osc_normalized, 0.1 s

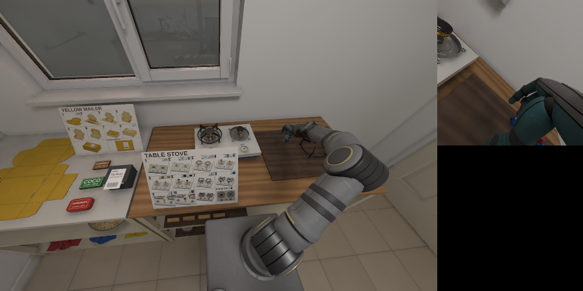R 565 -280 166, 16 0 -99, 98 -9 16, 41, tips 13 3 104, 13 75 105, 5 37 62. Base. Head -6 49. Camera 17 150 755, 66 -7 -75, -10 -100 0

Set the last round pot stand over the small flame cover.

[-0.040, -0.140, 0.000, -0.003, 0.002, -0.084, -0.01, 0.000, 0.000, 0.000, 0.000, 0.000, 0.000, 0.000, 0.000, 0.000, 0.000, 0.000, 0.000, 0.000, 0.000]
